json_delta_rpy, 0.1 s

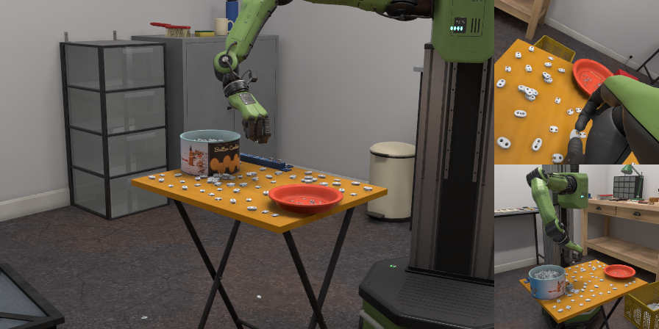R 377 -471 95, -7 4 -100, 55 84 0, 4, tips 18 33 107, 19 59 108, 7 45 65, -10 43 57. Base. Camera 1876 173 444, -89 -40 -24, -41 91 1

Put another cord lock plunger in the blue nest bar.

{"arm": {"grip": 0.00}, "base": {"forward": 0.0, "left": 0.0, "turn_left": -2.9}}
